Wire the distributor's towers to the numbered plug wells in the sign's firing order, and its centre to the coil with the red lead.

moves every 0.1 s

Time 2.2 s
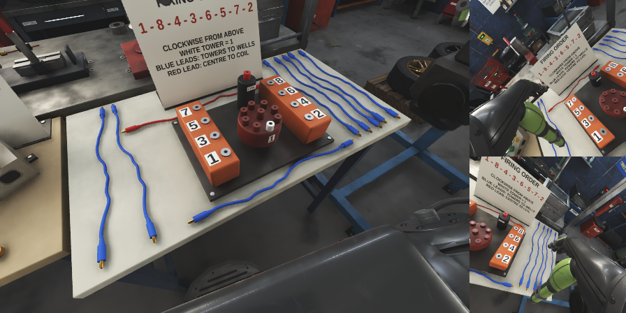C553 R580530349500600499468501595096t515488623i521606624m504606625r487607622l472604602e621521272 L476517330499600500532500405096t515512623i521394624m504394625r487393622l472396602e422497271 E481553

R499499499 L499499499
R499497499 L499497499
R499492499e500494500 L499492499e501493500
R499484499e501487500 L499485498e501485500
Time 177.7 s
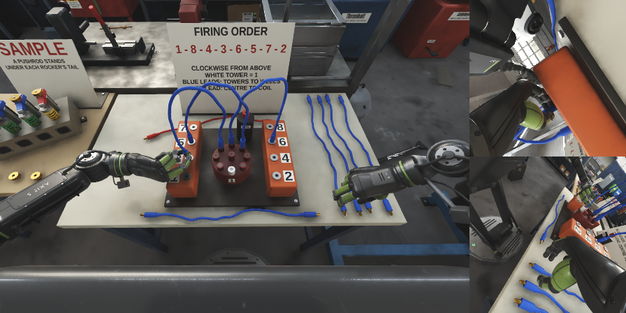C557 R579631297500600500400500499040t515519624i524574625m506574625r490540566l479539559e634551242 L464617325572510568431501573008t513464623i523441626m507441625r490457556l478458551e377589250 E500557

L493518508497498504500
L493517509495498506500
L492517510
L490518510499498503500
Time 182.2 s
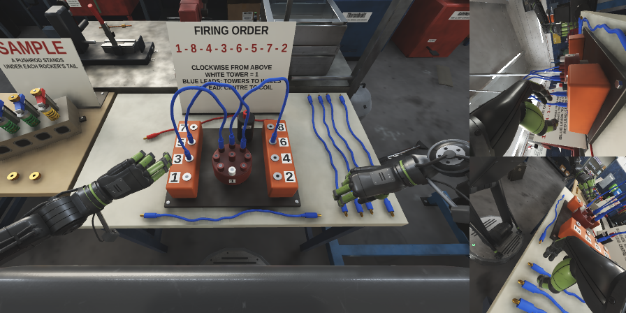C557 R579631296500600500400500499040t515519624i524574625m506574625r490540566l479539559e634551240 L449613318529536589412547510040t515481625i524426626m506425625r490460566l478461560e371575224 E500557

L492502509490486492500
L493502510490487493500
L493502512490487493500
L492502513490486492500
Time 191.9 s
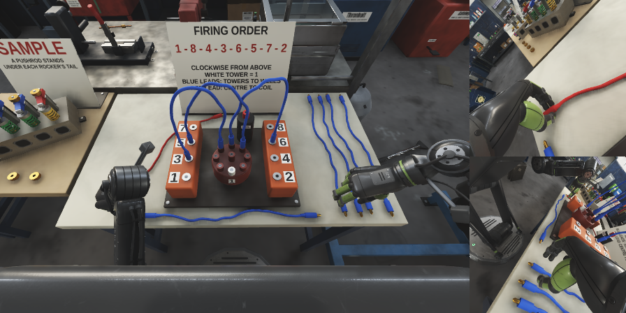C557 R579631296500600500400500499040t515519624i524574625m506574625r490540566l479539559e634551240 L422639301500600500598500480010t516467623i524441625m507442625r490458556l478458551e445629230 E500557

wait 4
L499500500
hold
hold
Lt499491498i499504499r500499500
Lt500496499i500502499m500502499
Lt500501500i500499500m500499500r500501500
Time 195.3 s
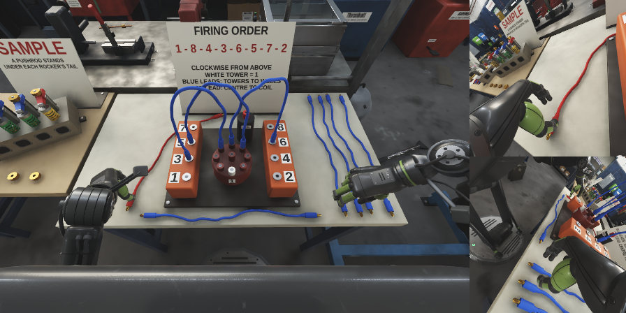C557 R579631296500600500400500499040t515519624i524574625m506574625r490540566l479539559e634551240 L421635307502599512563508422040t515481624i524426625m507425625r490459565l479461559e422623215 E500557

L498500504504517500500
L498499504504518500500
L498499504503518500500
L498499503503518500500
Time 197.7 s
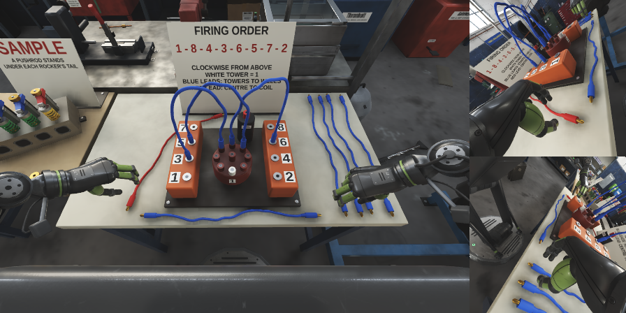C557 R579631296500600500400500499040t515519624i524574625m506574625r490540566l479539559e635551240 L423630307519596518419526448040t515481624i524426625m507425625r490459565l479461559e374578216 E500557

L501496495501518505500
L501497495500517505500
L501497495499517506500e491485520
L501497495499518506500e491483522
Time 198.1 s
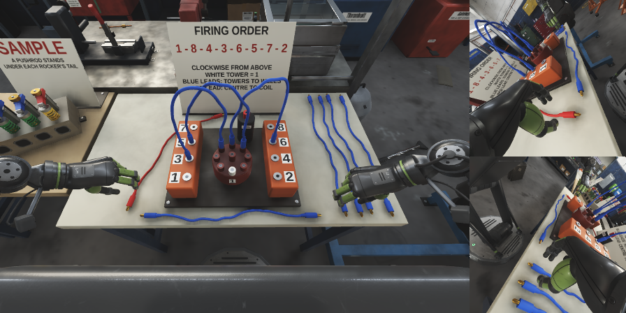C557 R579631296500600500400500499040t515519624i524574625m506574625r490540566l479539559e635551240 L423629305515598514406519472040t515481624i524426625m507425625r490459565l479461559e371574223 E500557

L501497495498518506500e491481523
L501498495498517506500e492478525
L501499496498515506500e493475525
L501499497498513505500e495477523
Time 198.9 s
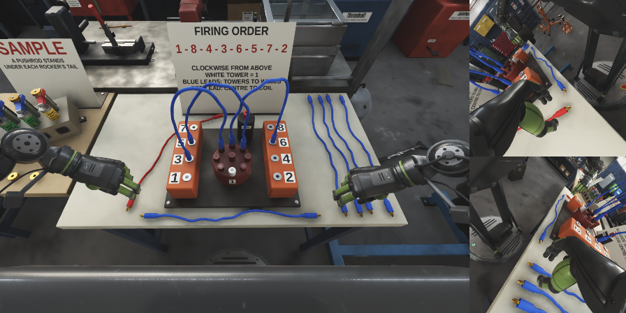C557 R579631296500600500400500499040t515519624i524574625m506574625r490540566l479539559e635551240 L423630301503600502401503514040t515481624i524426625m507425625r490459565l479461559e368567240 E500557

L500506498497508504500
L500504499498505503500
hold
hold
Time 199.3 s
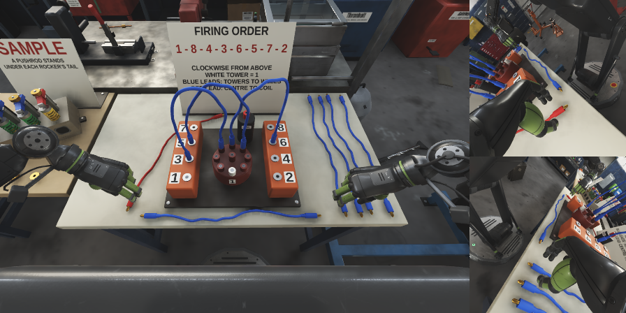C557 R579631296500600500400500499040t515519624i524574625m506574625r490540566l479539559e635551240 L423631301500600500402500520040t515481624i524426625m507425625r490459565l479461559e370573243 E500557

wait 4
L501499499
hold
hold
hold
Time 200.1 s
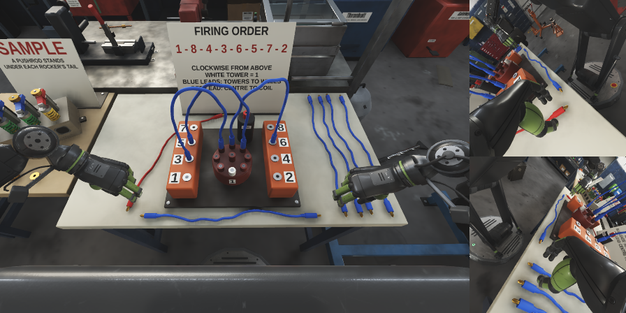C557 R579631296500600500400500499040t515519624i524574625m506574625r490540566l479539559e635551240 L423631301500600500402500520040t515481624i524426625m507425625r490459565l479461559e370573243 E500557

L501506499501499500500t500496500i500504500m500505500
L501513499501498500500
L501515499500498499500i500504500
L501514499500498500500t500497500i500504500m500505500
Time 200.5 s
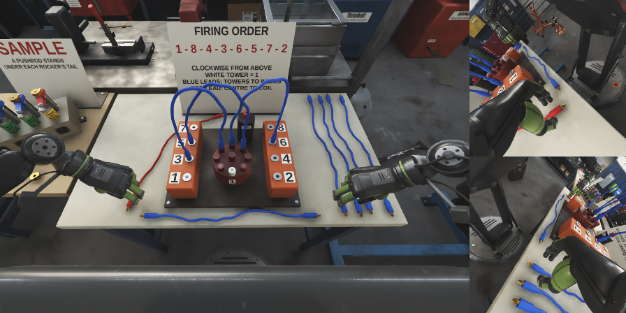C557 R579631296500600500400500499040t515519624i524574625m506574625r490540566l479539559e635551240 L423636301501600500401501517032t515477624i524430625m507430625r490459565l479461559e370575242 E500557

L501512499t500497500i500504500m500505500
L501508500500499500500i500504500m500505500
L500504500t500497500i500504500m500505500
Lt499497500i500504500m500505500
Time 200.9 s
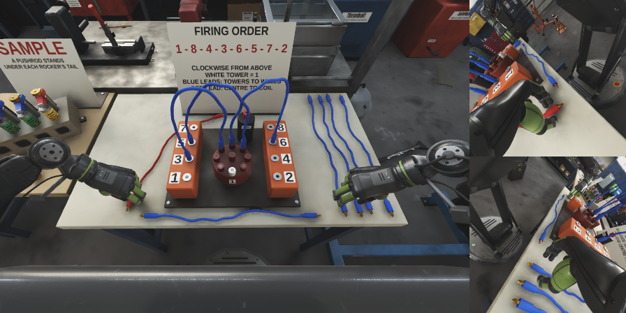C557 R579631296500600500400500499040t515519624i524574625m506574625r490540566l479539559e635551240 L423640301500600500401500516024t516474624i524435625m507436625r490459565l479461559e371577242 E500557

Li500504500m500505500
L500499499t500497500i500504500m500505500
Lt500497500i500504500m500505500
Lt500496500i500504500m500505500
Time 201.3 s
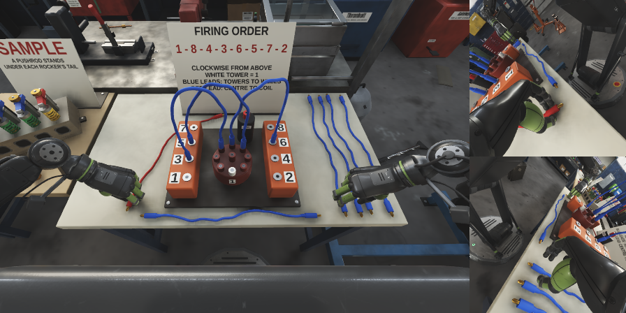C557 R579631296500600500400500499040t515519624i524574625m506574625r490540566l479539559e635551240 L424640301500600500401500516015t515471624i524439625m507442625r490459565l479461559e371577242 E500557

Lt500496500i500504500m500505500
Lt500496500i500504500m499500500
Lt500501500i500504500
Li500505500m500500499
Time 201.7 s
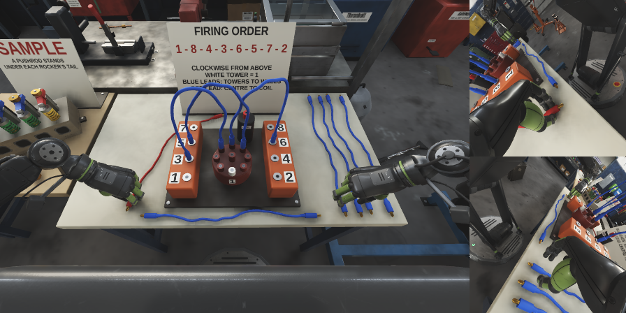C557 R579631296500600500400500499040t515519624i524574625m506574625r490540566l479539559e634551240 L424640301500600500401500516012t515470624i524443626m506443626r490459565l479461559e371577242 E500557

Lt500496499i500501499m500504498
L500499496500499500500t501489498i499502499m500506498r500500499l500499499
L499498490500498500500t501486497i499504498m500507498r500500497l501500497
L499498482501497500500
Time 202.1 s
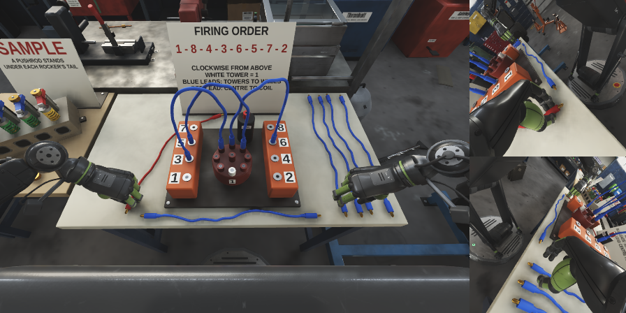C557 R579631296500600500400500499040t515519624i524574625m506574625r490540566l479539559e635551240 L423639298500600500401500514009t515468624i524444625m507444626r490459564l479461557e370575240 E500557

L500497475501495500500t501488497i499507498m499508497r500500497l501500497
L502497473500495499500r500500497l501500497
L503499474500496499500e498422525
L501500474500495500500t501487496r500500497l500500498
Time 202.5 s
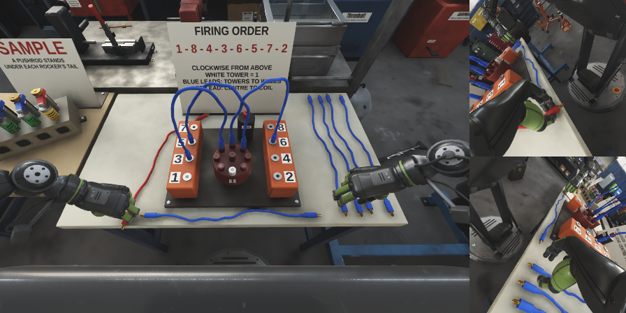C557 R579631296500600500400500499040t515519624i524574625m506574625r490540566l479539559e635551240 L424639286501600501400501507009t515469625i524445625m506445626r490460560l480461554e367546244 E500557

L498499474500493501500
L498500474500494500500i499505498r500499497l500499498
L499500480500496500500
L499499487
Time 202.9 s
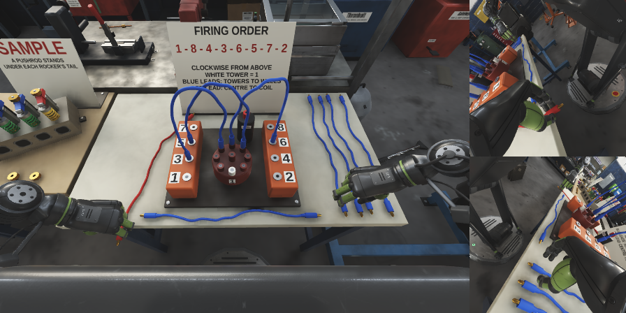C557 R579631296500600500400500499040t515519624i524574625m506574625r490540566l479539559e635551240 L424639277500600501400500499009t515469624i524445625m506445626r490459558l479460552e368533245 E500557

L500499494499499500500
Lr499499499l500499499
hold
hold
Lr500499499l500499499
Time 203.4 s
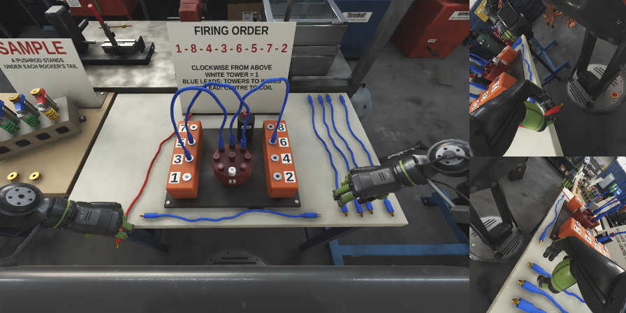C557 R579631296500600500400500499040t515519624i524574625m506574625r490540566l479539559e635551240 L424639276500600500400500499009t515469624i524445625m506445626r490458556l478459551e369532245 E500557

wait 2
L500500500t500492498i499503499m500504498
L500501500t500499500i500501500m500501500
L499502500499500500500t500502500i500498500m500498500
L498503500498500499500t500504500i500496500m500496500
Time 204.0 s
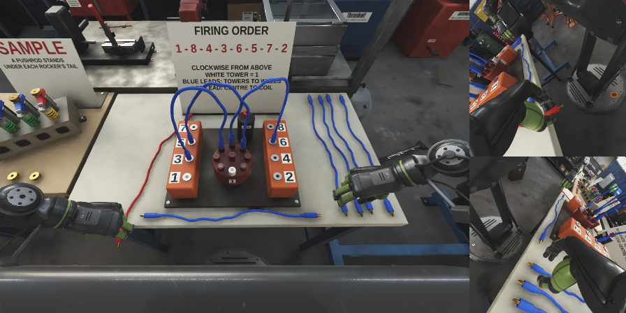C557 R579631296500600500400500499040t515519624i524574625m506574625r490540566l479539559e635551240 L423639276500600499400500499011t515470625i524444626m506444626r490457556l478458551e368533245 E500557

L498503499498499499500t500507499i501490499m500488499r500501502l500501501
L498503499498499500500t500509499i500488500m500487499l500502504
Lt500504500r500502506l501502506
Lt501500500m500496500r500501504l500500504
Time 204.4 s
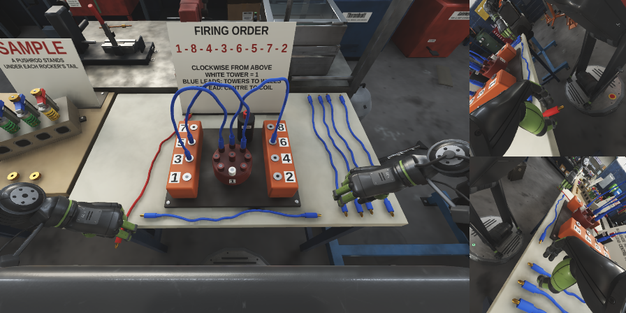C557 R579631296500600500400500499040t515519624i524574625m506574625r490540566l479539559e635551240 L423641276501600496400501498029t515477624i524434625m506433625r490458558l478460553e368535245 E500557

Lt500498500l500500502
Lr500500502l500500502
Lr500500502
hold
Lr500500502l501500502
Lr500500502
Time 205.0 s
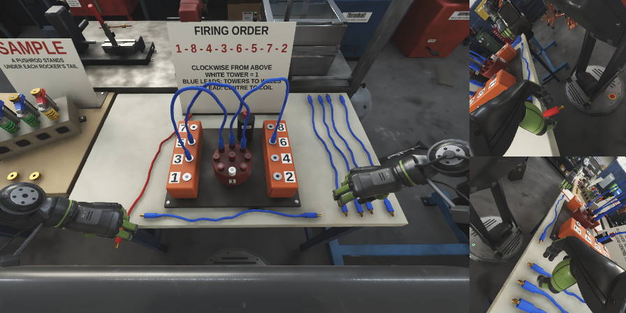C557 R579631296500600500400500499040t515519624i524574625m506574625r490540566l479539559e635551240 L423641276501600496400500498030t515476624i524431625m506431625r490459563l478460558e368535245 E500557

L499500500499502500500t500496500i500505500m500505500r500500503l501501502
L498501500499508500500
L498502501499512500500i500505500m500505500e498512502
L498501501499509500500t500497500i500505500m500505500
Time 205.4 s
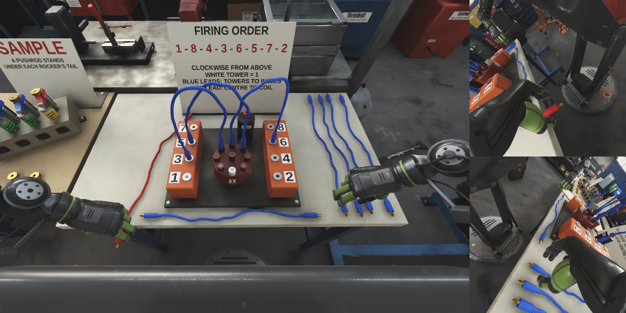C557 R579631296500600500400500499040t515519624i524574625m506574625r490540566l479539559e635551240 L422641276500600495400501510021t515472624i524436625m506436625r490459566l479461560e368538245 E500557

Lt500497500i500505500m500505500
Lt500497500i500505500m500505500
Lt500496500i500505500m500505500
Li500505500m500505500
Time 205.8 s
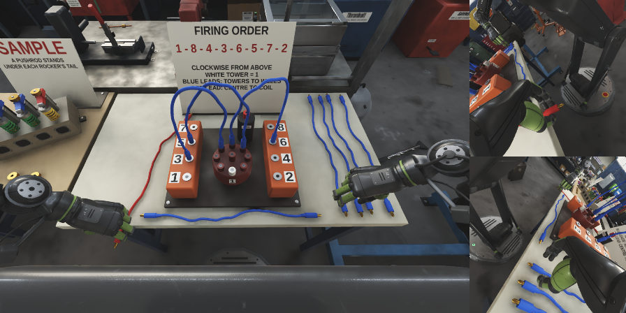C557 R579631296500600500400500499040t515519624i524574625m506574625r490540566l479539559e635551240 L422641276500600495401501511014t515470624i524441626m506441625r490459566l479461560e367539246 E500557

Lt500501500i500506500m500505500
Lt500497499i499502499m500502499
Lt501490497i499503498m500503497r500500498l500499498
Lt502483496i498503498m500504497r500500497l501500497
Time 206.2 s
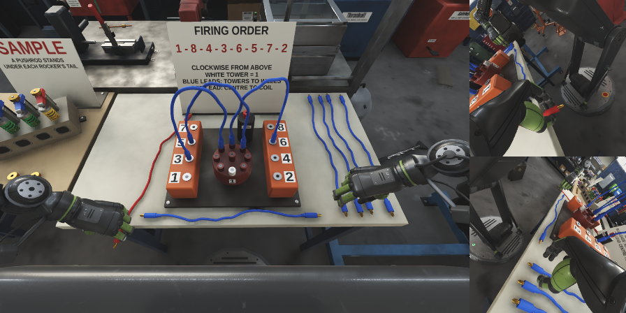C557 R579631296500600500400500499040t515519624i524574625m506574625r490540566l479539559e635551240 L422641276500600495401501511011t515469624i524443625m506443625r490459565l479461559e367539246 E500557

Li499505498m500505497
Li498507498m500506497r500500497l501500497
Lt501487496m500507497r500500497
Lt502483494i498510496m499509496l500500497
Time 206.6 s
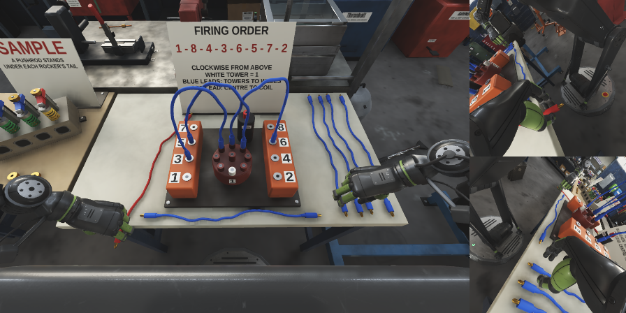C557 R579631296500600500400500499040t515519624i524574625m506574625r490540566l479539559e635551240 L422641276500600495401501511010t515468624i523443626m507442625r490460562l479461556e367539245 E500557

Lt504468486i497517493m498516492r500500497l500500498e499503496
Lt506456474i495524488m498522487l500500498
Lr500499497l500499498e498506492
Lt507455473i494524488m501522487
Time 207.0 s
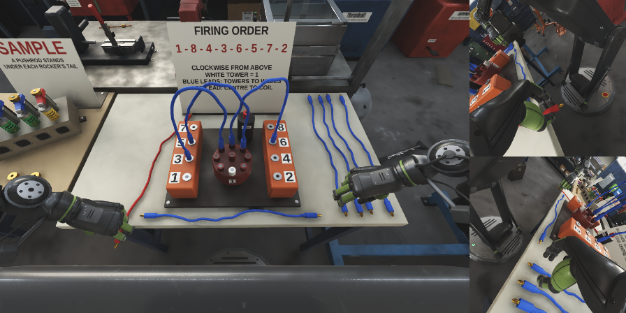C557 R579631296500600500400500499040t515519624i524574625m506574625r490540566l479539559e635551240 L422641276500600495401501511008t515467624i525444625m505443625r490460559l479461553e367540243 E500557

Li494524488l500499498e499507494
L503500493500502499500r499499498
L508499484502504498500
L515502477505507496500
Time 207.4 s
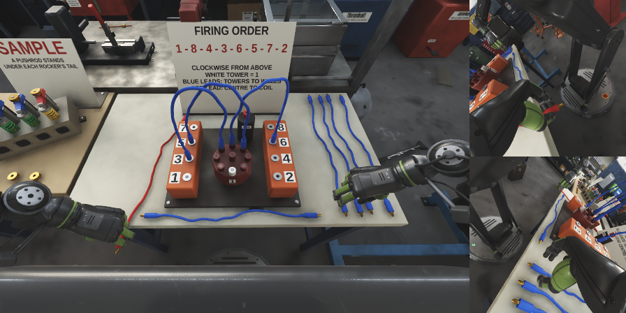C557 R579631296500600500400500499040t515519624i524574625m506574625r490540566l479539559e635551240 L425642272502600497401503515008t515466624i524443626m506443625r490458557l478460551e367540242 E500557

L521507473507510493500i494525487m499524486r500499499l500499499
L527511472508511491500
L531512473509511490500
L535511476509511490500
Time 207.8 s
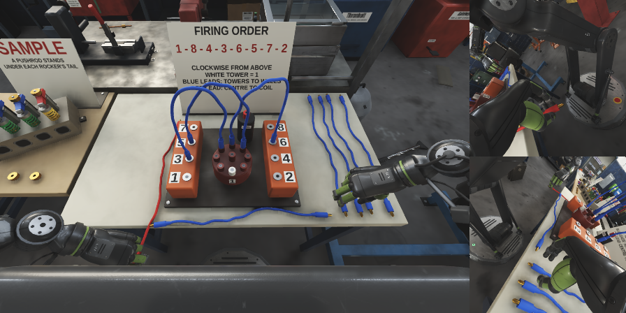C557 R579631296500600500400500499040t515519624i524574625m506574625r490540566l479539559e635551240 L437646261516598508406513532008t516466624i525444625m505443625r490458556l478459551e366545241 E500557

L539509480509510490500
L543507485509508490500
L545505491510507490500
L547501496510506490500
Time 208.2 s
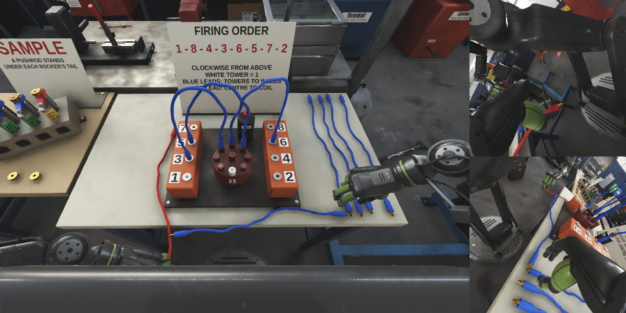C557 R579631296500600500400500499040t515519624i524574625m506574625r490540566l479539559e635551240 L457649256532593519413520546008t517467624i525443625m505444625r490458556l478459551e367561238 E500557

L549498501509504491500
L549495507509502492500t504455473i493525487m499521487r500499500
L548492512509500492500
L547489516509499493500
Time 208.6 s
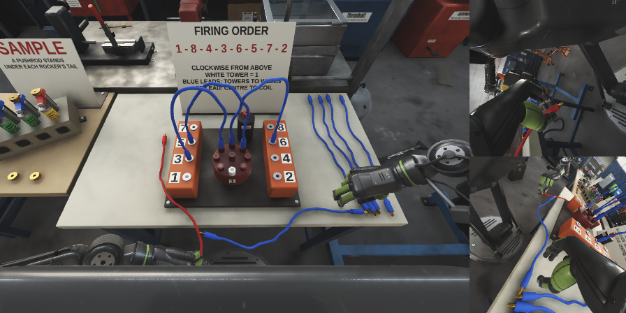C557 R579631296500600500400500499040t515519624i524574625m506574625r490540566l479539559e634551240 L479647260544584531417525550008t517467624i524443626m506445625r490457556l478459551e373582234 E500557

L544487519509498494500
L542484522510496495500
L540482524510494495500
L537480527509493496500
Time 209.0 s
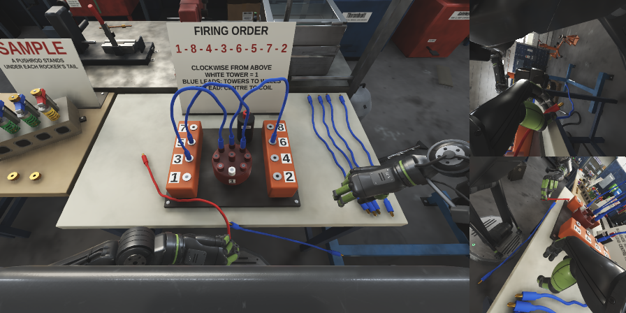C557 R579631296500600500400500499040t515519624i524574625m506574625r490540566l479539559e634551240 L498639271547576546415524548008t517467624i524443626m507444625r490457556l478459551e385602232 E500557

L534478528509492497500t503456473
L531476529510490498500
L528475530510489499500
L524473531510488499500e553530494
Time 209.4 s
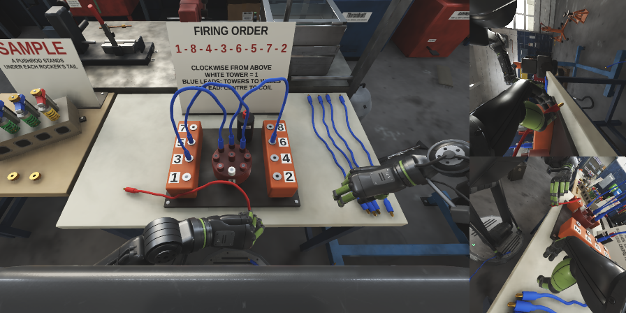C557 R579631296500600500400500499040t515519624i524574625m506574625r490540566l479539559e634551240 L511629285540567563409520537008t517467624i524443626m507444625r490457556l478459551e405619230 E500557

L521472530510488500500e555525494
L517473529510487501500
L513473529511486501500
L510473527511486502500e539510509
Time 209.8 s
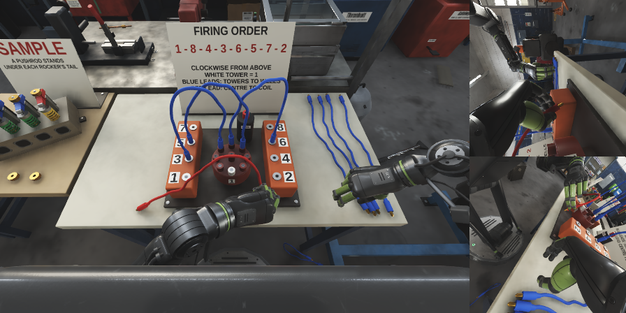C557 R579631296500600500400500499040t515519624i524574625m506574625r490540566l479539559e634551240 L517618297528558577404515523008t517467624i524443626m507444625r490457556l478459551e428627229 E500557

L506473525511485502500e530507519
L502474524511485503500t502456474e524504522
L499475522510485503500e521502523
L495476520510486503500e517501525
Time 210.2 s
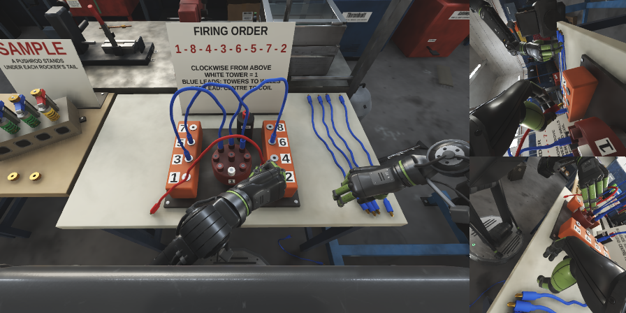C557 R579631296500600500400500499040t515519624i524574625m506574625r490540566l479539559e634551240 L518605309504544590400509500008t516467624i524443625m507444625r490457556l478459551e439630238 E500557

L492478518510486504500e513500526
L489479516511485505500e512499521
L487480514511485505500e510497520
L484483511510485505500e507498516
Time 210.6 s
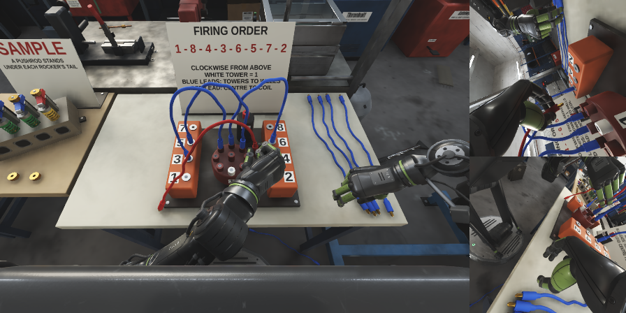C557 R579631296500600500400500499040t515519624i524574625m506574625r490540566l479539559e634551240 L512596316481529594402503479008t516467624i524443625m507444625r490457556l478459551e444629248 E500557

L481484510510485505500e507499508
L480488508509486505500
L480491506509487505500
L479496505507491504500
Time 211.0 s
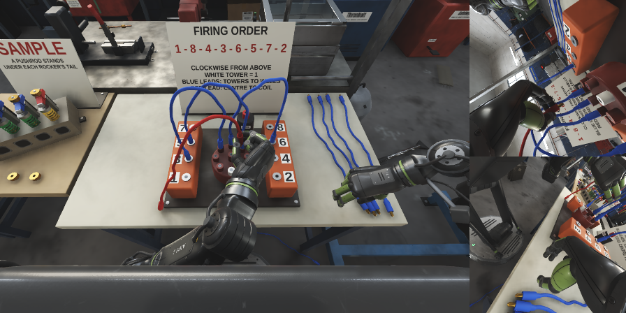C557 R579631296500600500400500499040t515519624i524574625m506574625r490540566l479539559e634551240 L504591319462515591408501461008t516467624i524443625m507444625r490457556l478459551e446629249 E500557

L478502506503495502500
L483503505501498501500
L492501502
hold
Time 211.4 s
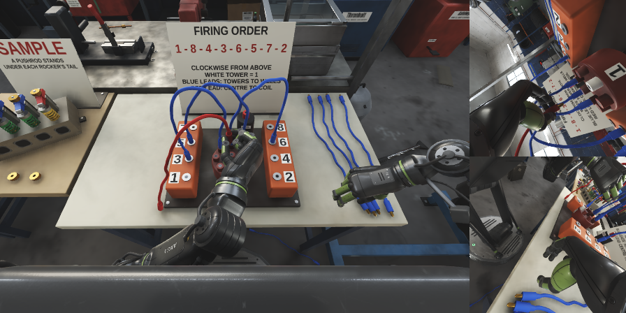C557 R579631296500600500400500499040t515519624i524574625m506574625r490540566l479539559e634551240 L498592321458512590409500457008t516467624i524443625m507444625r490457556l478459551e441629249 E500557

hold
hold
hold
hold
hold
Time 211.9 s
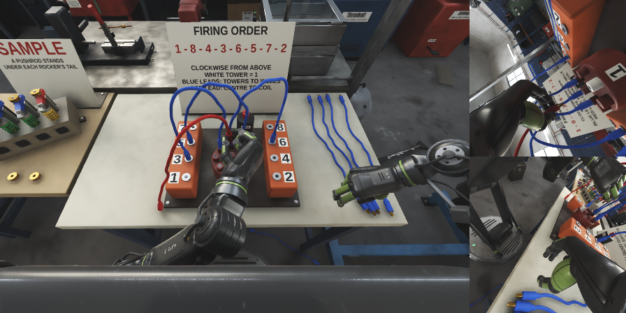C557 R579631296500600500400500499040t515519624i524574625m506574625r490540566l479539559e634551240 L498592321458512590409500457008t516467624i524443625m507444625r490457556l478459551e440629249 E500557

hold
L498500500
hold
hold
L499501500t501456474m498521488
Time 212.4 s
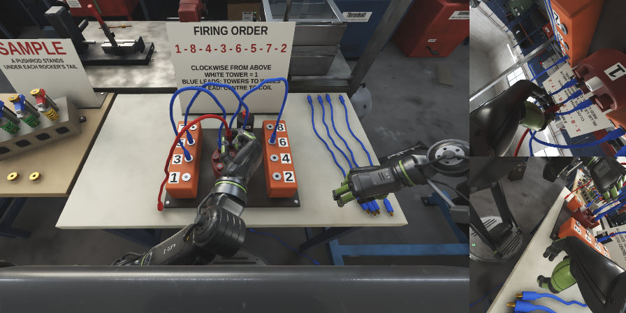C557 R579631296500600500400500499040t515519624i524574625m506574625r490540566l479539559e634551240 L497592321458512590409500457008t516467624i524443625m507444625r490457556l478459551e440629249 E500557

L500509501498500499500
L501518502495500499500
L501520502495500499500
L501518501497500499500i494524488m498523486
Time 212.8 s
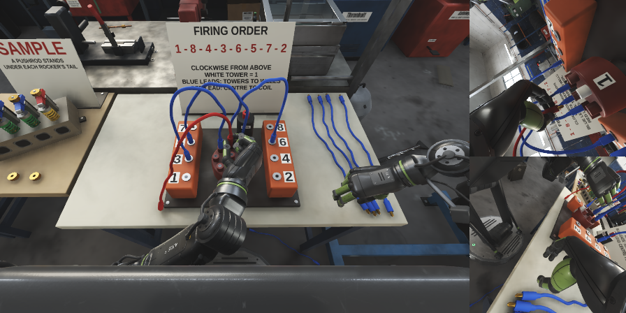C557 R579631296500600500400500499040t515519624i524574625m506574625r490540566l479539559e634551240 L498598322458517589410499457007t512466623i524445625m506442626r490457556l478459551e439629247 E500557

L500510500t506457475i494523488m498525485
hold
hold
hold
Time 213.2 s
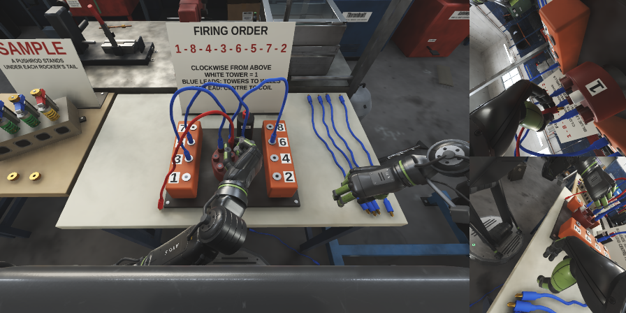C557 R579631296500600500400500499040t515519624i524574625m506574625r490540566l479539559e634551240 L498601322458518589410499457007t511466623i525446625m507441627r490457556l478459551e438629246 E500557

hold
Lt509457475i494521489m498526483
L499500499501500499500
L499500500505500495500
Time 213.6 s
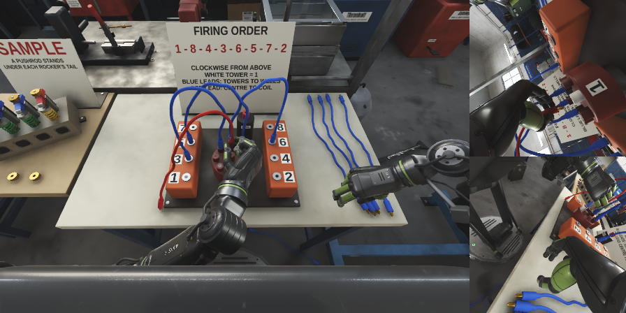C557 R579631296500600500400500499040t515519624i524574625m506574625r490540566l479539559e634551240 L498601322458518589410500457007t511466623i524445625m506442626r490457556l478459551e438629245 E500557

L499501500509500491500
L500501499509500491500
L500501499508500493500t510457475i495522488e491499496
L500501499506500495500
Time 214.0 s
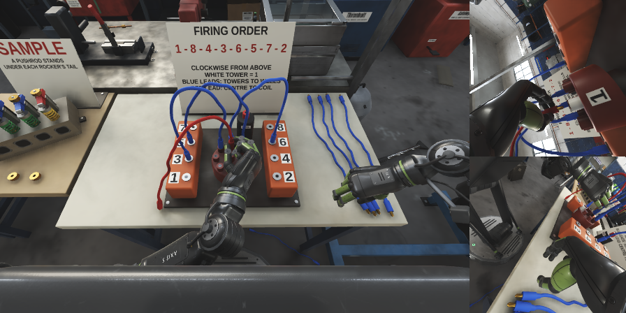C557 R579631296500600500400500499040t515519624i524574625m506574625r490540566l479539559e634551240 L499602322460511591411516458007t512466623i524445625m506442626r490457556l478459551e433629242 E500557

L499500500503500497500
L499500500501500498500
L499499500i495525487m499524485
hold
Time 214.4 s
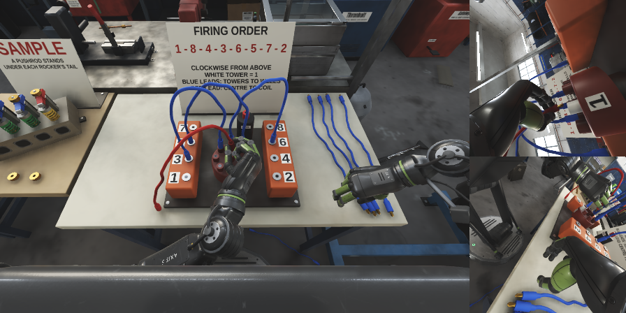C557 R579631296500600500400500499040t515519624i524574625m506574625r490540566l479539559e634551240 L499602322460510591411520459008t515466624i523444625m506443625r490457556l478459551e432629242 E500557

hold
hold
hold
L498499500495500505500
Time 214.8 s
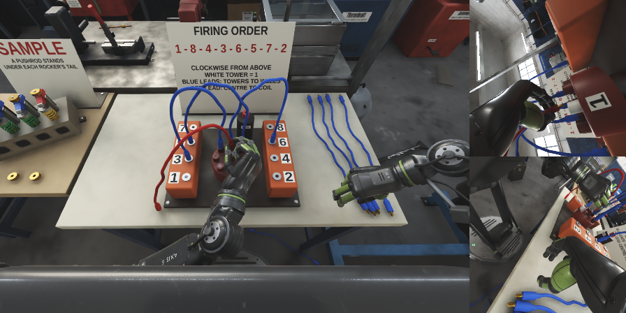C557 R579631296500600500400500499040t515519624i524574625m506574625r490540566l479539559e634551240 L499602322460510591411520459008t515466624i524444625m506443625r490457556l478459551e432629242 E500557

L498498500491500509500
L499498500491500509500
L500499500492500508500
L500499500494500506500
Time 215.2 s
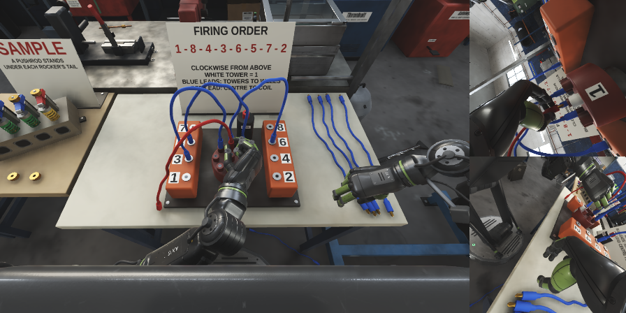C557 R579631296500600500400500499040t515519624i524574625m506574625r490540566l479539559e634551240 L499602323458516589410503457008t515466624i524444625m506443625r490457556l478459551e437629245 E500557

L499498499496500504500
hold
L498499500499500500500
hold
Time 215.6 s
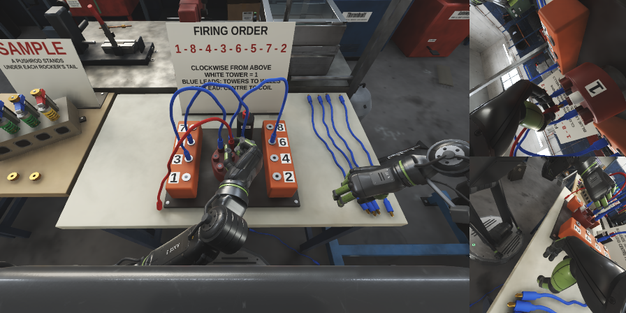C557 R579631296500600500400500499040t515519624i524574625m506574625r490540566l479539559e634551240 L499602323458519589410498457008t515466624i524444625m506443625r490457556l478459551e438629246 E500557

hold
hold
L500501499
L500502499501500500500
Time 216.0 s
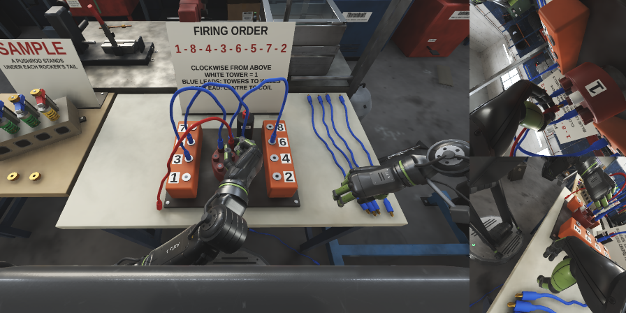C557 R579631296500600500400500499040t515519624i524574625m506574625r490540566l479539559e634551240 L499602323458519589410498457008t515466624i524444625m506443625r490457556l478459551e438629246 E500557

L500505499
L499507499
L499507499
L498506499
